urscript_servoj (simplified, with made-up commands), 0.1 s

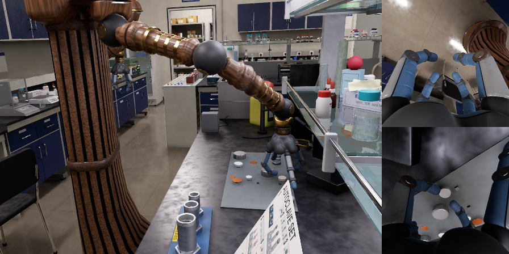R joints 44 79 -120 76 85 -57 -140, 732 -345 37, 2 -1 -100, -100 4 -2, 40, tips 0 -30 162, 145 0 159, 0 30 163, -146 0 157. L joints -8 -57 96 132 67 -115 108, -55 636 283, 0 0 -100, 90 -43 0, 60, tips 0 40 179, 39 0 178, 0 -39 178, -39 0 178. Torso joints 516. Base. Camera 307 -1538 606, 4 96 -27, 100 -6 -4
right: servoj([0.7645, 1.3854, -2.1020, 1.3299, 1.4760, -1.0030, -2.4516])
right: rq_move(203)
right: set_thumb([0.000, -0.030, 0.162])
right: set_index([0.145, 0.000, 0.159])
right: set_middle([0.000, 0.030, 0.163])
right: set_ring([-0.146, 0.000, 0.157])
left: servoj([-0.1366, -0.9997, 1.6689, 2.3081, 1.1774, -2.0105, 1.8773])
left: rq_move(177)
left: set_thumb([0.000, 0.040, 0.179])
left: set_index([0.039, 0.000, 0.178])
left: set_middle([0.000, -0.039, 0.178])
left: set_ring([-0.039, 0.000, 0.178])
set_torso([0.516])
set_base([0.000, 0.000, 0.0000])

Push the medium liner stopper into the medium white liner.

right: servoj([0.7550, 1.3635, -2.1046, 1.3059, 1.4661, -0.9949, -2.4569])
right: set_thumb([0.000, -0.030, 0.163])
right: set_index([0.146, 0.000, 0.158])
right: set_ring([-0.145, 0.000, 0.158])
left: set_thumb([0.000, 0.040, 0.178])
left: set_index([0.040, 0.000, 0.179])
left: set_middle([0.000, -0.040, 0.179])
left: set_ring([-0.040, 0.000, 0.179])
set_base([0.000, 0.000, 0.0001])
